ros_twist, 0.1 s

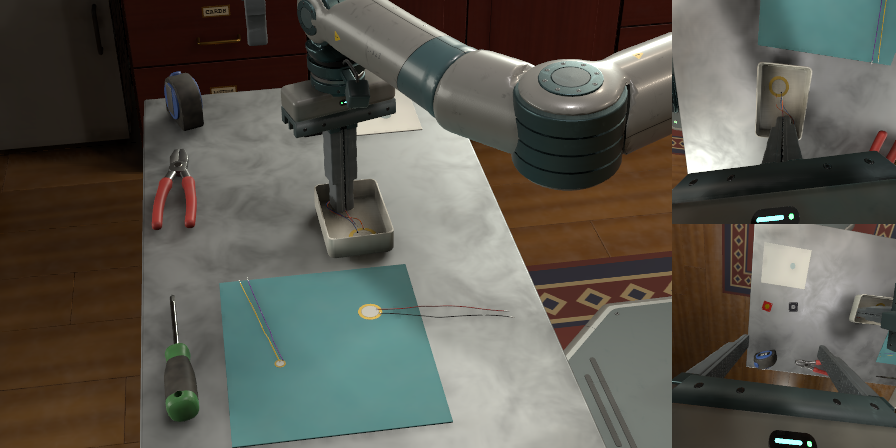R 733 -104 179, 0 0 -100, 0 100 0, 128. L 649 119 20, 0 0 -100, 96 28 0, 1. Camera 790 1270 813, -9 -81 -58, -99 13 -3

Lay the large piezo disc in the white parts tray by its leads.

right_twist: {linear: {x: 0.000, y: 0.000, z: 0.000}, angular: {x: 0.00, y: 0.00, z: 0.00}}
right_gripper: {position: 0.128}
left_twist: {linear: {x: 0.005, y: 0.001, z: -0.004}, angular: {x: 0.00, y: 0.00, z: 0.00}}
left_gripper: {position: 0.014}
